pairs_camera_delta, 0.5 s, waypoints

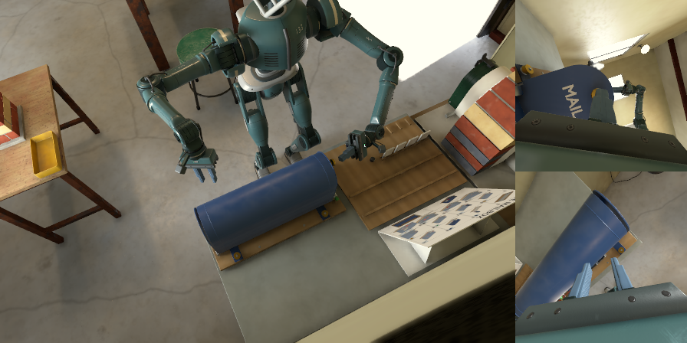R -170 24 1097, 20 68 70, -96 0 28, 36. L 323 -52 1216, -74 53 -41, -29 -81 -52, 0. Base. Camera 2023, -9 -48 -87

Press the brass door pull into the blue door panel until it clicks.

R: position x=+0 y=+0 z=+0 rotation rx=+0.2 ry=+0.0 rz=+0.0 | L: position x=-27 y=+14 z=-6 rotation rx=+0.1 ry=+0.2 rz=+0.1 | base forward=+0 left=+0 turn_left=+0.0
